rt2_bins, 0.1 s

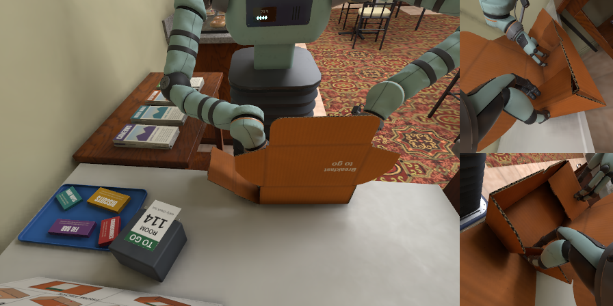R 441 -45 807, 15 -30 -94, 4 95 -29, 18, tips 12 35 104, 17 46 105, 4 85 106. L 409 168 855, 27 1 -96, -48 87 -12, 34, tips 13 -18 104, 18 -64 105, 4 -66 105. Base. Camera 894 -72 1324, -75 -9 -66, -7 100 -6

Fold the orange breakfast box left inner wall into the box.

0 128 128 128 128 128 128 245 128 128 128 128 128 128 128 128 128 131 128 125 136 126 118 188 128 127 128 128 128 128 128 129 129 128 128 128
